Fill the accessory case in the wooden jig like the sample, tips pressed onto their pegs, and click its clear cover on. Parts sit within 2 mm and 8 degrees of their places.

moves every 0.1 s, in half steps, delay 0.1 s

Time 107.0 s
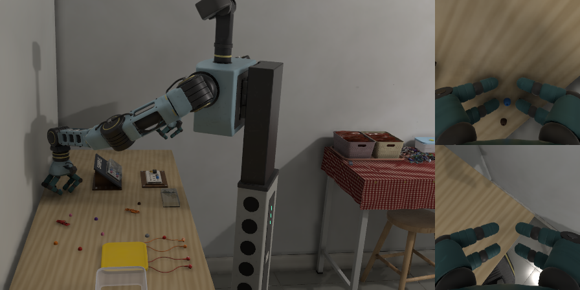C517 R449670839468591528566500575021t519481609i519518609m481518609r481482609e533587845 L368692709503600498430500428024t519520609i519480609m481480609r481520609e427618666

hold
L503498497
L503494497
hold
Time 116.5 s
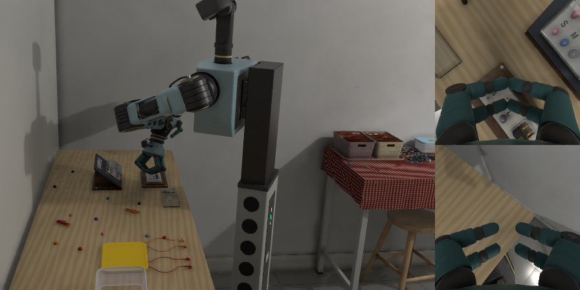C517 R449670839468591528566500575021t519481609i519518609m481518609r481482609e533588845 L440682744480590462412500548000t519507609i519494609m481493608r481507608e430612694

L498500483502520498500t500505500i500495500m500495501r500505501
L494500464507548495500t500511500i500488500m500489501r500511501
L490502443508576491500t500512501i500487501m500489501r500512501
L482502424511602488500
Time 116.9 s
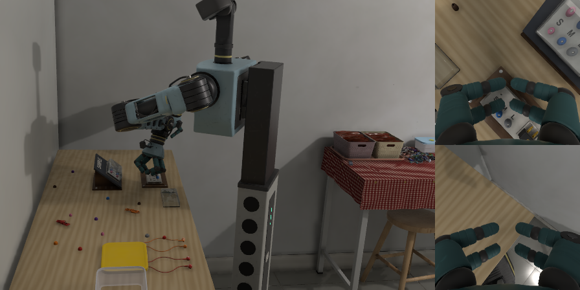C517 R449670840468591528566501575021t519481609i519518609m481518609r481482609e533588845 L440683741475592468421500561011t519514609i519487609m481486609r481513609e429611691

L475502415510618484500i500495500
L470502414506626481500t500501500m500498500
L463502416502628480500
L457502423500628480500
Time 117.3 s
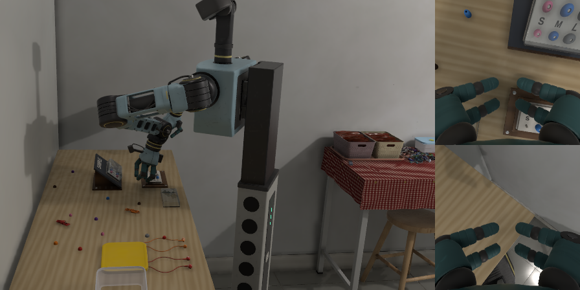C517 R449670839468591528566500575021t519481609i519518609m481518609r481482609e533588845 L435683728470595493476500597024t519520609i519480609m481481609r481520609e420603672

L450502428496630479500e495420382
L443502434494630480500e506432395
L437502441490630481500e514456407
L431502448487630485500e517478422
